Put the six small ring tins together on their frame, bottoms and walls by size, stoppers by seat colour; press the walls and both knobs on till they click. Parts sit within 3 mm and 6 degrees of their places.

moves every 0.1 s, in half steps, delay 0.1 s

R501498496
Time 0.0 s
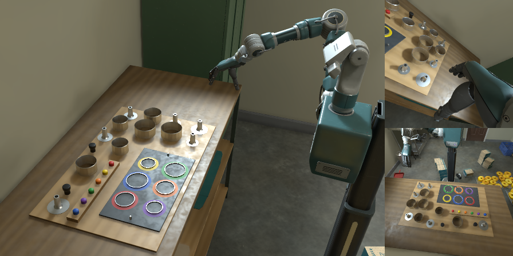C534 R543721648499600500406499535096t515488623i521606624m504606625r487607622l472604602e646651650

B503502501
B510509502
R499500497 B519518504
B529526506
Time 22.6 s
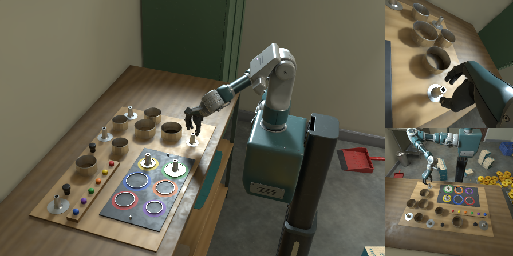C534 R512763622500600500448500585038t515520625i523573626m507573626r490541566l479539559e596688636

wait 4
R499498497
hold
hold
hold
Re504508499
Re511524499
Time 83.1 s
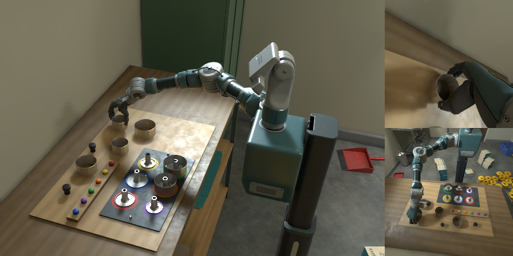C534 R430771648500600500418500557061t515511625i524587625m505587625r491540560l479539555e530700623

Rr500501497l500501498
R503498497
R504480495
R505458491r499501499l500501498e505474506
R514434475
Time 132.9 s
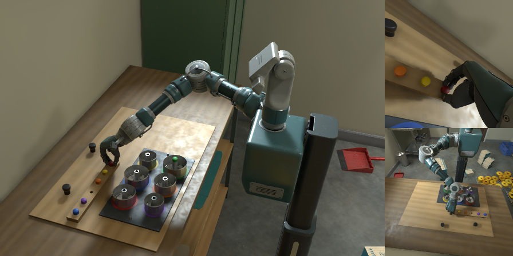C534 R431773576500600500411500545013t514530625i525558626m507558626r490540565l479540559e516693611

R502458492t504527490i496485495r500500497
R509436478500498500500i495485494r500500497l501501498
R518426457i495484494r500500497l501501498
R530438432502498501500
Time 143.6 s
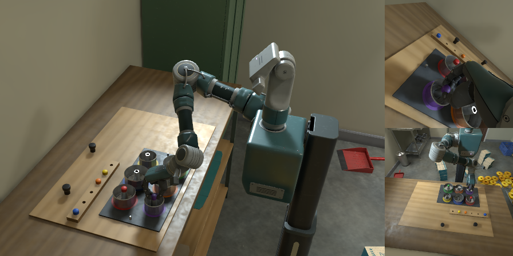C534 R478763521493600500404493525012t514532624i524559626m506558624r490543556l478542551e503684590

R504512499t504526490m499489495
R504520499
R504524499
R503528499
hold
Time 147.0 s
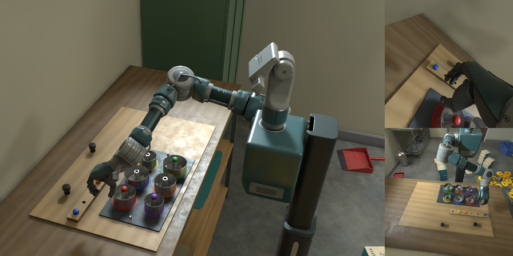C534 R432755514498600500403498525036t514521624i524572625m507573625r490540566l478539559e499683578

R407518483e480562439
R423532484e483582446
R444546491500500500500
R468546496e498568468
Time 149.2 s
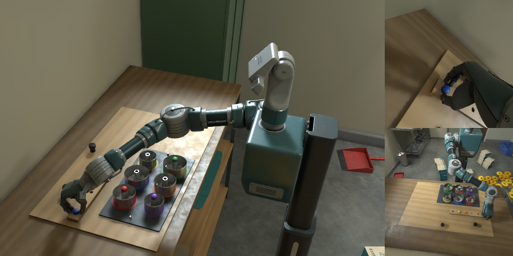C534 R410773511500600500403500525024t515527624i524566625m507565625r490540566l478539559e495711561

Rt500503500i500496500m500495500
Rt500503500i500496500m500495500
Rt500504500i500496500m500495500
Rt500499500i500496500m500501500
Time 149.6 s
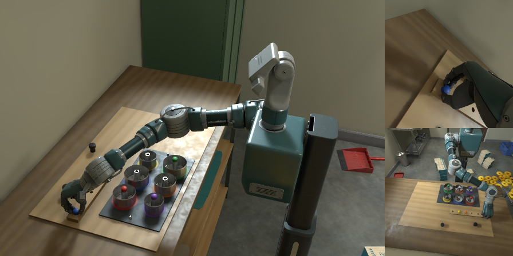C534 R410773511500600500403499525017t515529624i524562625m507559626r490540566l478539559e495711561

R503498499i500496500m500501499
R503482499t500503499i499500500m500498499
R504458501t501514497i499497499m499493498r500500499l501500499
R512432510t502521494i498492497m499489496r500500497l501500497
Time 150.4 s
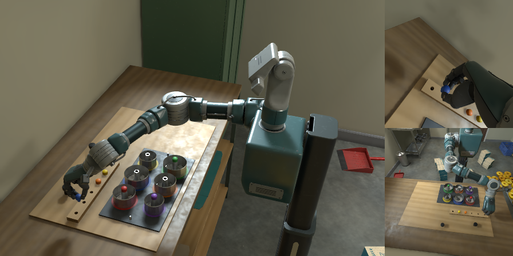C534 R415757515499600501403499525012t516531624i523559625m506558625r490540563l479539556e496702571

R573482567t502526490m499487493r500500497l500500498
R577492569r500500497l500500498e542502593
R577498567i498488495l500500498
R575500566
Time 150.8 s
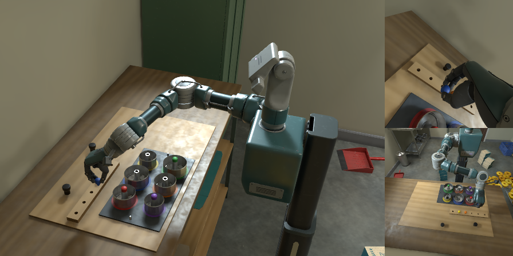C534 R430752530499600500403499525012t516532624i523559625m506557625r490540560l479540554e503699592

R575502566t501525491m499486493r500501498l500501498
R575504568
R572504565
R565508559r499501499l500501499
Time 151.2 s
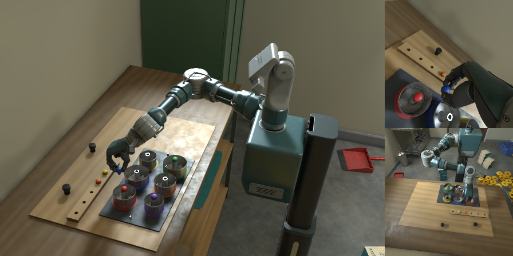C534 R446752545499600500403499525011t515532624i524559625m505557625r490541557l479541551e515699609

R554512547
R535520528
R519526512i497487495r500502499
R507518504
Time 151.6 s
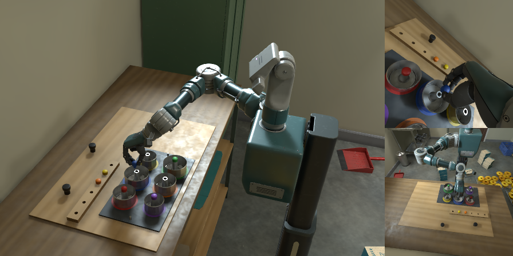C534 R458755556499600500403499525011t515532624i524559625m505556625r490541556l478542551e526701620

hold
hold
Rt500524491i498486495
hold
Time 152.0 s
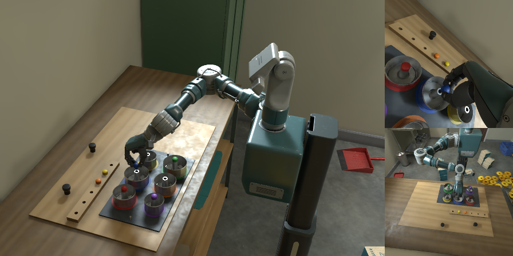C534 R459757556500600500403500525011t515532624i524560625m504556625r490543556l478542550e527701621

hold
hold
R499498496
hold
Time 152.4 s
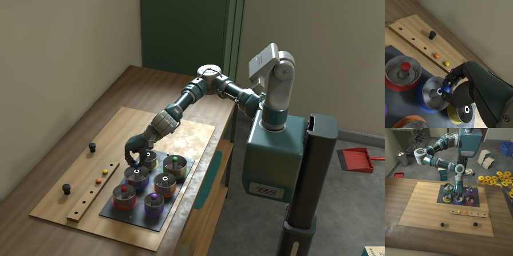C534 R458757556500600500403500525010t515532624i525559625m505556625r490543556l478542550e527701620

R501500496
hold
hold
R505506497505500504500
R508512496508500507500
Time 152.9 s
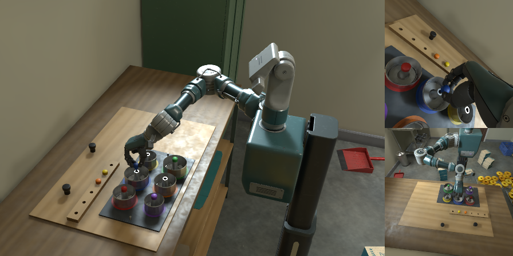C534 R458757556499600501403499525010t515532624i525559625m505556625r490543556l478542550e526701620

R506516495507500504500
R503516499
R501520498
R501522498
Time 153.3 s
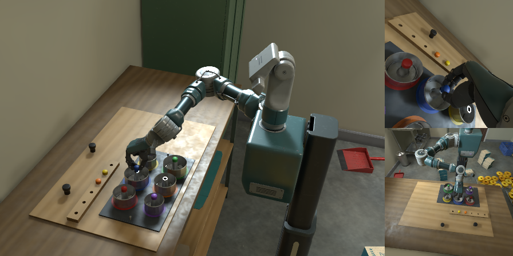C534 R459760556496600505403495525010t515532624i525559625m505556625r490543556l478542550e526703620

R503528499500500500500
R503532499
R503534499t504525490i497489496m501488494
R503534499
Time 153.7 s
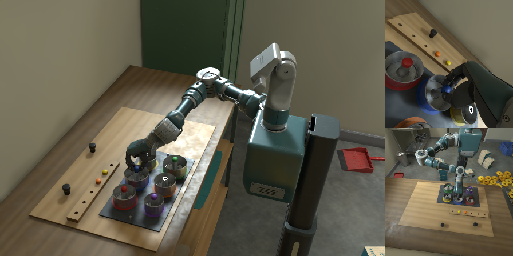C534 R459762556495600504403494525010t513532624i525558625m505556625r490543556l478542550e526704619

hold
hold
R505514497
R505504497
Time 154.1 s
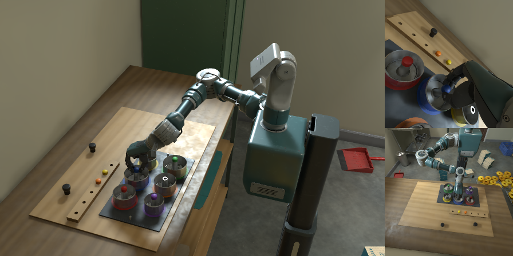C534 R459764556495600504403494525011t514532624i524559625m506556624r490543556l478542550e526705619

hold
R503504497
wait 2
R503502497t502513496i498494498m500493497
Rt500501500i500499500m500499500
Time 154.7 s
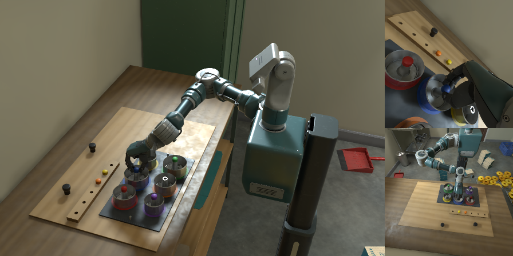C534 R459763556496600504403495525011t514532624i524559625m506557625r490543556l478542550e526705619

R503502497t500499500i500501500m500501500
Rt500499500i500501500m500502500
R503502497t500499500i500502500m500502500
Rt500498500i500502500m500503500
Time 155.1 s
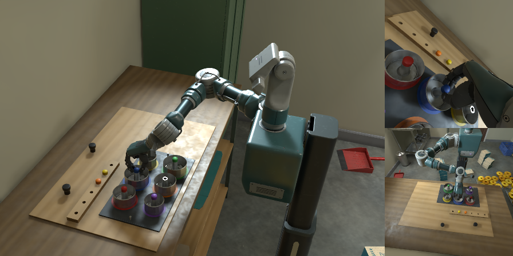C534 R459763556496600504403495525015t514530624i525561626m506559625r490543556l478542550e526705619

Rt500491500i500509500m500512500r500499504l500499503
R501496498t500490500i499510499m500516499
R501478498t501494500i499508500m500510500r500498507l501498506
R497460497m500503500l500499503
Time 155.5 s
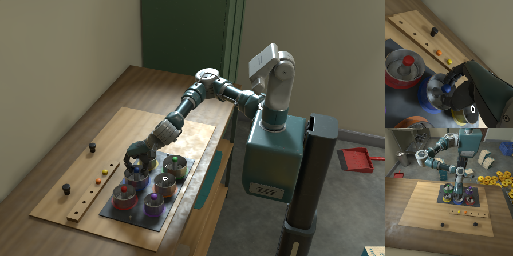C534 R459763556496600504403495525032t514523624i525569625m506570625r490542559l478541553e526705619

R471460493500504500500r500501503
R439468487498506499500r500500502l500500502
R416484481497508497500r500500502
R406498480497510497500r500499503
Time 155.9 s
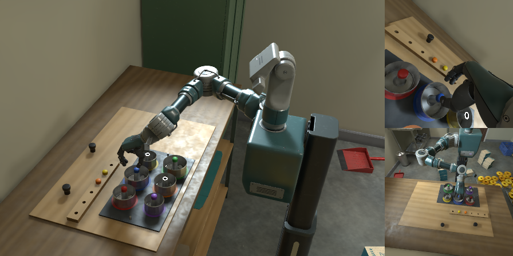C534 R452756555497600504404496527037t515521624i524573626m506573625r490542563l478540556e522701617

R403508482496512499500r500499501l501500502
R407518483496512499500r500499501
R423532484498508499500
R444542486500506500500
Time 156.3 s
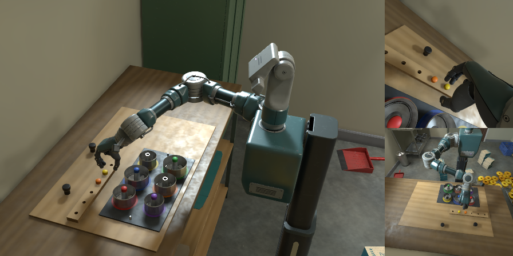C534 R431757551500600501406499535037t515521624i524573626m506573625r490540566l479540559e511702604

R466544493499504502500
R486538498
R498522499
R501506496
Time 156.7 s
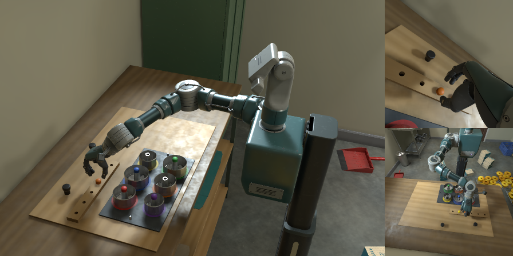C534 R423766550500600500407500538037t515521624i524573626m506573625r490540566l479540559e507707597

hold
hold
R503512499t500502500i500496499m500498500
R503526499t500504500i500494499m500496500
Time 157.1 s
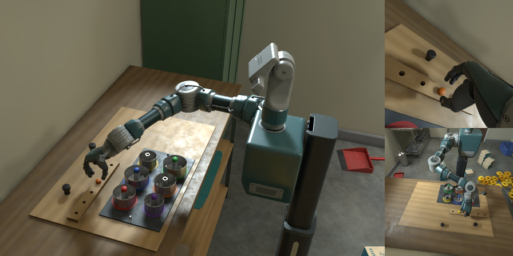C534 R422767550499600500407499538037t515521624i524573626m506573625r490540566l479540559e506707597

R503528499i500495500m500496500
R501522498t500503500i500496500m500496500
R501512498t500503500i500496500m500496500
Rt500503500i500495500m500496500
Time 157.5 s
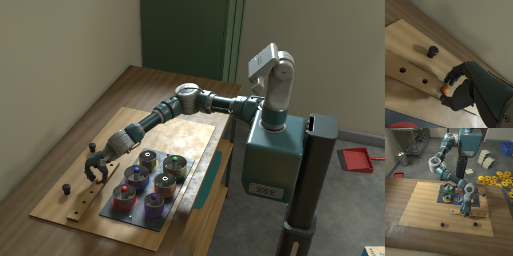C534 R422772550499600500407499538028t515525624i524567625m506568625r490540566l479540559e507710596

Rt500503500i500496500m500496500
Rt500499500i500496500m500496500
R503500499i500495500m500496500
Rm500496500
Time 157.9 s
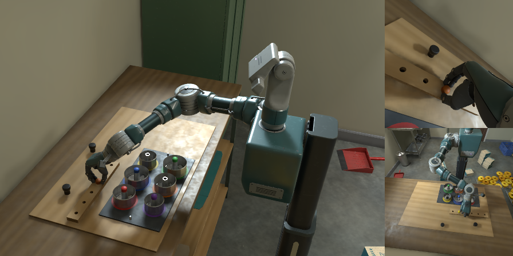C534 R422773550499600500407499538020t515527624i524561625m506563625r490540566l479540559e507710596

Ri500495500m500495500
R501496496i500498500m500495500
R501478496i499500500m500495500
R505452497m500498500
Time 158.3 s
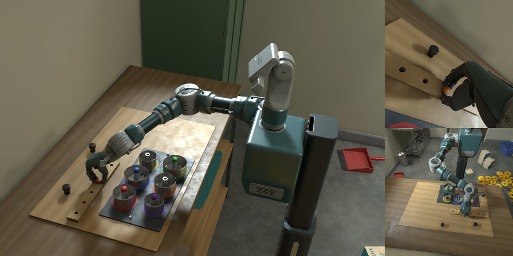C534 R422773550499600500407499538017t515525624i524557626m506558625r490540566l479540559e507710596

R521428498500502500500t500510498i499494498m500497498r500500499l500500499
R541416496500504500500t501517496i499491497m499495496r500500497l500500497
R569428495500504500500t501514497m499495497
R592450494501506498500t502515496i498492497m499494497r500500497
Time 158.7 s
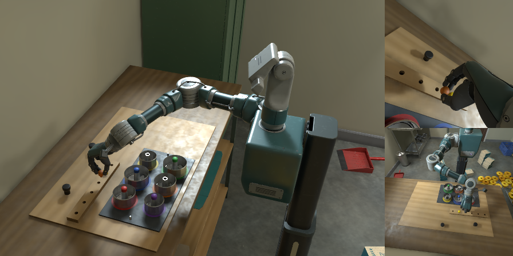C534 R427759550499600500408499539014t515528624i524556625m506556624r490540565l479540558e508703600

R607472494501506498500t502517495i498490496m500493497r500500497l501501498
R609486493501506498500t502519494i498489496m500492496r500500497l501501498
R612496492501508498500t502522493i497487495m500491496r500500497l500501498
R612500492501508498500t503524492i497486495m499489495r500500497l500500498
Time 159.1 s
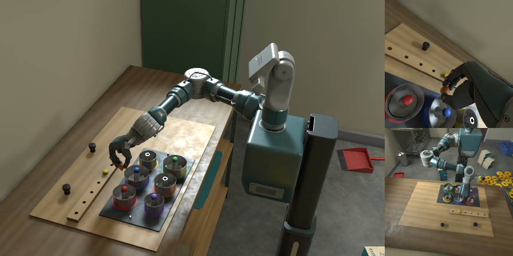C534 R448752549499600500410499543012t515529624i524556625m506555624r490540561l479540555e515699609

R612502492501506498500i497486494l500500498
R612504492501506498500r500501498l500501498
R603508493501508498500i496485494m501491495l500501498
R588512494501506498500
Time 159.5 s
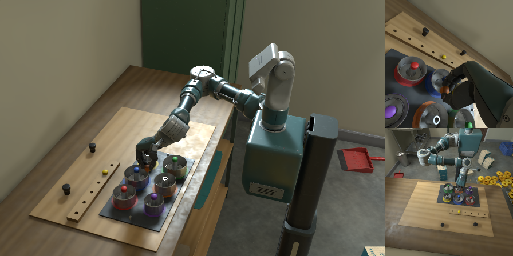C534 R472752548499600500412499548011t515529624i525556625m505554624r490540558l479541552e520700615

R559522494501504498500r499501499e505504506
R532528493e498494499
R512518495t502520493i496486494m499493496r500501499e499492502
R505506497t502516495i496488495m499495497r500501499
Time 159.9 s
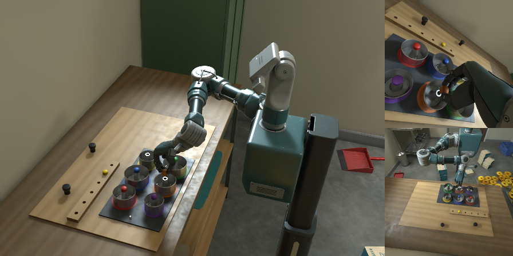C534 R485756547499600500414499551011t516529624i525556626m507554624r490541557l478542551e521700615

hold
Ri497488495r500501499
R501500496r500501499
R501506498501500503500
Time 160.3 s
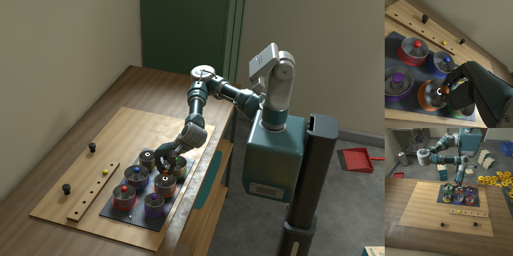C534 R486757547499600501414499551012t516529624i524557626m506555624r490542556l478542551e520700615

R500510500503500505500
R502514501
R503516499
R501518496
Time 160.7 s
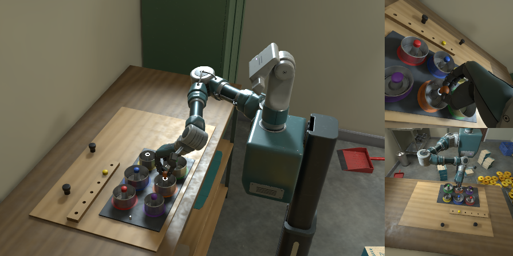C534 R486759548497600502414497551012t516529624i524557626m506555624r490543556l478542551e520701615

R501522496502500501500
R501524498t502517495i497486494
R503526499t502519494i497485494m500493497
R503526499t503522493i497484493m500492497
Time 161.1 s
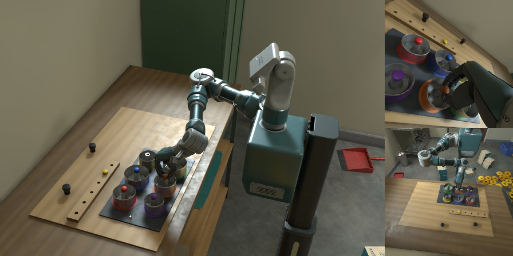C534 R486762548497600502414496551012t515529624i524557626m506555624r490543556l478542551e520703615

R503524499t503523492i496484493
R503522499t503524491i496487494m499491495
R503518497i496487495
R503510497
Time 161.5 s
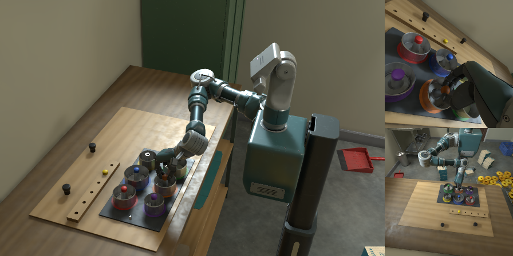C534 R485764548496600502414495551012t514529623i523556625m506554624r490543556l478542551e520704615

R504502499
R504500499
hold
hold
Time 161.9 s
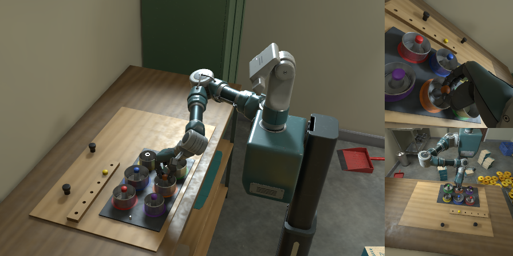C534 R486763548497600502414496551011t514530623i523557626m505555624r490543556l478542551e520704615

R503502499t501512497i499492497m500495498
Rt500499500i500499500m500499500
Ri500501500m500501500
Rt500499500i499502500m500502500
Rt500499500i499502500m500503500
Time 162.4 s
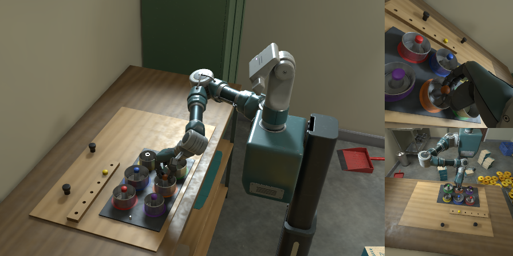C534 R486764548497600502414496551015t514528623i524559626m505556624r490543556l478542551e520704614

Rt500498500i500502500m500503500
R501498498t500491500i500513499m500512500r500500503l500500502
Rt501491501m501513501r500499503l500499503
Rt501495501m501511501r500498507l501497504
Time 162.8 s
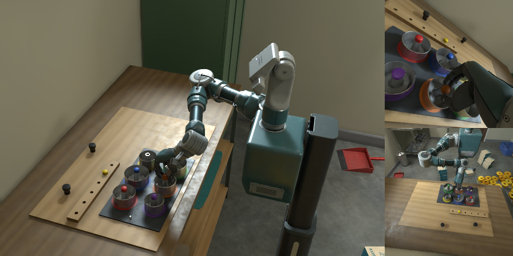C534 R486764548497600502414496551028t514523623i523567626m505564624r490543557l478542552e520704615

Rt501500501i500503500r500499504l501498505
Rt500502500l500500503
Rm500501500r500500502l500500503
Rt500501500
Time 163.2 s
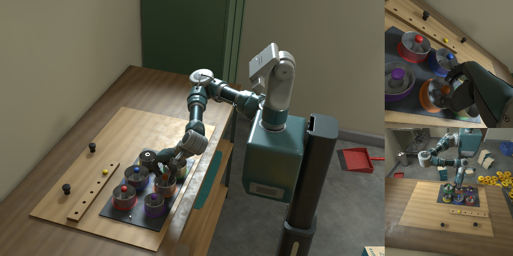C534 R486764548497600502414496551037t515521624i523573625m506572625r490541562l478540557e520704615

Rr500500502l500500502
Rr500500502l500500501
hold
R501488496
R501470496r500499501
R482460503
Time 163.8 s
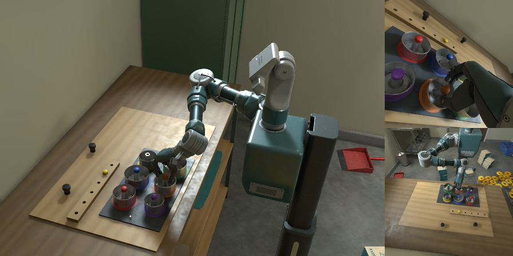C534 R486763548497600502414496551036t515521624i523573625m506572625r490541565l478539559e520703615

R448466513
R418478520498500499500
R407490523
R403496521500500500500
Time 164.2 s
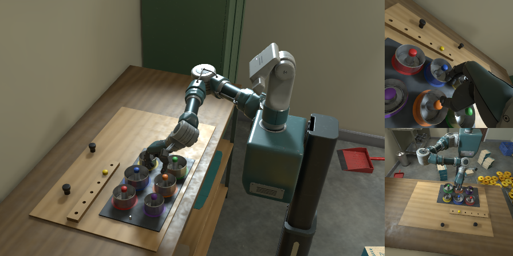C534 R476756550498600502414497551036t515521624i523573625m506572625r490540566l478539559e521698616

R403498521500500500500
R403500521498500499500
R402502523
R405508522500500500500
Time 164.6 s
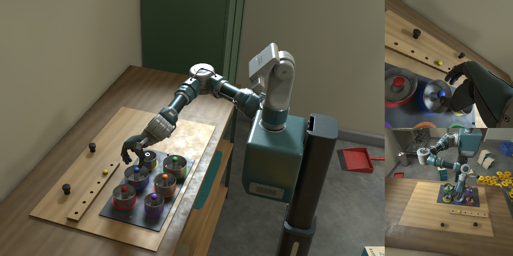C534 R454755556499600501414499551036t515521624i523573625m506572625r490540566l478539559e519697614

R405514522
R414526519
R433538514
R455544509500500500500
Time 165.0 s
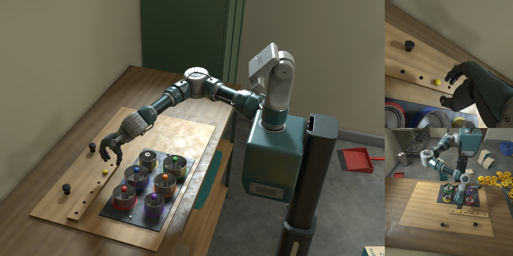C534 R433758561500600500414500551036t515521624i523573625m506572625r490540566l478539559e513699607

R478542503
R494530500
R501516498
hold
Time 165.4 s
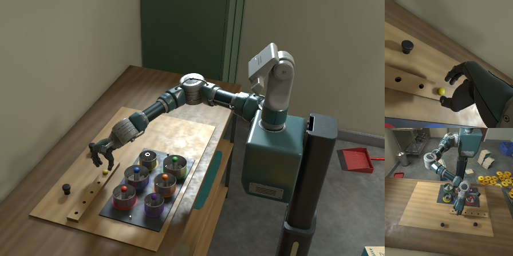C534 R427767563500600500414500551036t515521624i523573625m506572625r490540566l478539559e511704604

hold
hold
R501510498t500505500i500496500m500496500
R501522498
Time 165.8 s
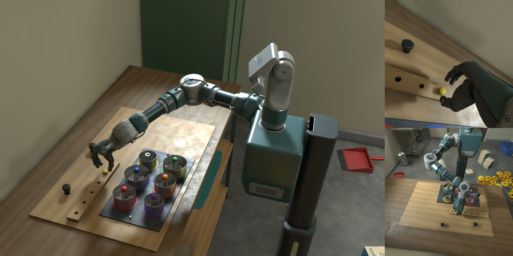C534 R427767563500600500414500551036t515521624i523572625m506572625r490540566l478539559e511704604

R501526498i500495500m500496500
R503522499t500504500i500495500m500496500
R503514499t500504500i500495500m500496500
Rt500504500i500495500m500496500
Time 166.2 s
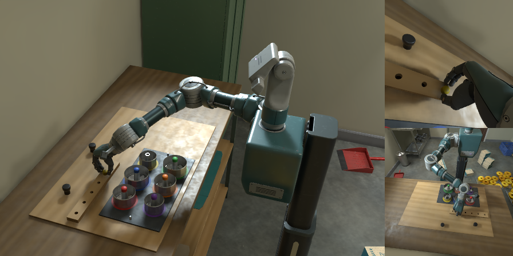C534 R427773563500600500414500551023t515528624i523565625m506566625r490540566l478539559e511707603

Rt500504500i500495500m500496500
Rt500504500i500501500m500496500
Rt500499500m500496500
Rm500496500
